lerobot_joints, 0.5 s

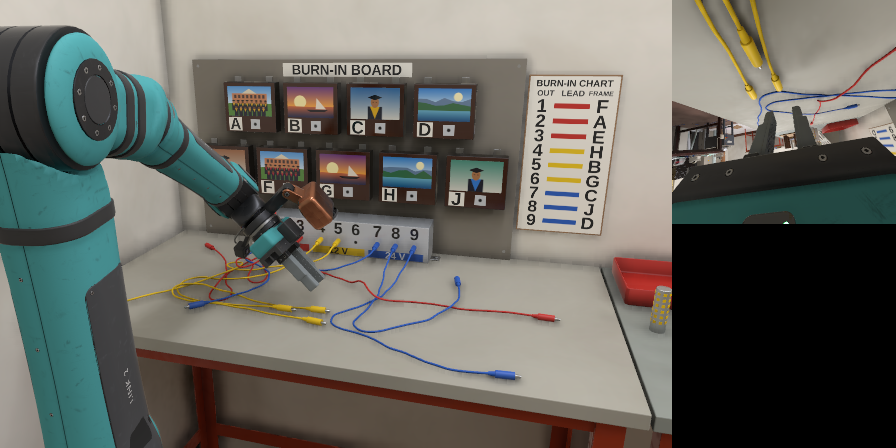R joints -18 -9 126 -46 77 116, 524 -15 865, 10 -70 -71, 99 14 0, 24. Camera -325 -465 1277, 86 41 -30, 43 -90 -1
{"j1.pos": -17.8, "j2.pos": -9.0, "j3.pos": 126.1, "j4.pos": -45.6, "j5.pos": 77.2, "j6.pos": 116.3, "grip.pos": 22}

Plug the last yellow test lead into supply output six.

{"j1.pos": -17.8, "j2.pos": -7.4, "j3.pos": 128.6, "j4.pos": -46.6, "j5.pos": 74.8, "j6.pos": 119.3, "grip.pos": 22}
